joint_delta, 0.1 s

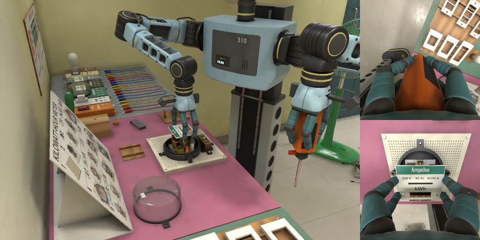R joints 104 25 -110 118 -84 71 28, 353 -35 104, -1 0 -100, -47 -88 0, 82, tips 19 -48 131, 19 50 131, -19 50 131, -19 -49 132. L joints 101 77 -82 103 -84 107 22, 432 393 258, 0 0 -100, 100 -9 0, 19, tips 19 17 130, 19 -18 130, -19 -17 130, -19 17 130. Torso joints 676. Base. Camera 1070 581 612, -67 -59 -45, -66 75 -1

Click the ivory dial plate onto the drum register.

R498499495503491497505485t500516500i500474500m500476500r500521500 L501500501500500501500485t499473486i502543468m502542468r502457468 B500500500
